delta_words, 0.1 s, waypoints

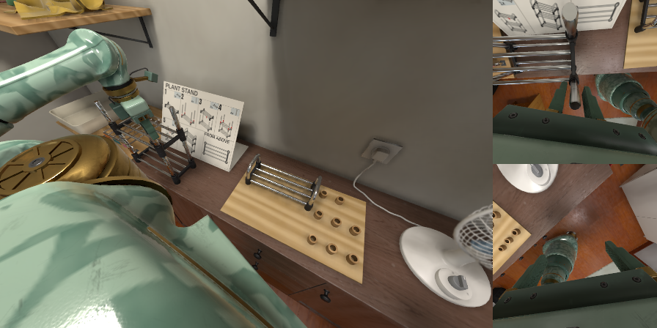R 432 327 -123, -1 100 0, 56 0 -83, 110. L -293 315 408, 6 100 6, 70 0 -71, 30. Base. Head 46 49. Camera 1379, 0 75 66, 100 0 0

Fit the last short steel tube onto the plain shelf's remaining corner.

R right 0 L down 1 tipaway 0 open 12 B500500500
